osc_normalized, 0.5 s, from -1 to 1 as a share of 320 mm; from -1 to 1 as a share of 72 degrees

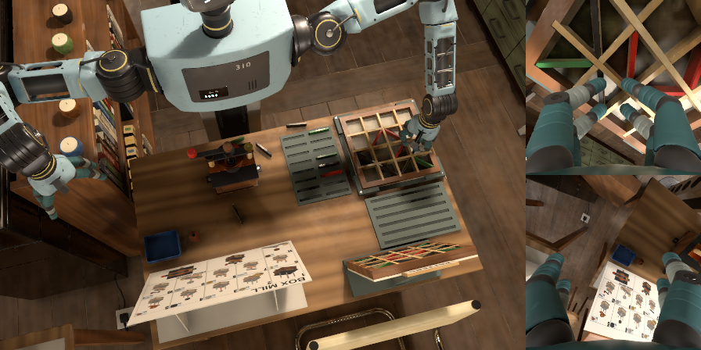R 285 -394 353, 0 0 -100, -50 87 0, 112, tips 19 -66 131, 19 66 131, -19 66 131, -19 -66 131. L 234 527 36, 0 0 -100, -72 -70 0, 16, tips 19 17 131, 19 -16 131, -19 -16 131, -19 17 131. Base. Camera 686 -37 1232, -35 6 -93, 23 97 -2

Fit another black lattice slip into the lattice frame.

[0.001, 0.002, 0.000, 0.000, 0.000, 0.000, -1.00, 0.000, 0.000, 0.000, 0.000, 0.000, 0.000, 0.000, 0.000, 0.000, 0.000, 0.000, 0.000, 0.005, -0.031, 0.058, 0.000, 0.000, 0.000, 0.68, 0.000, 0.000, 0.000, 0.000, -0.005, 0.003, 0.000, -0.001, 0.003, 0.000, 0.000, 0.000, 0.000, 0.000, 0.000]
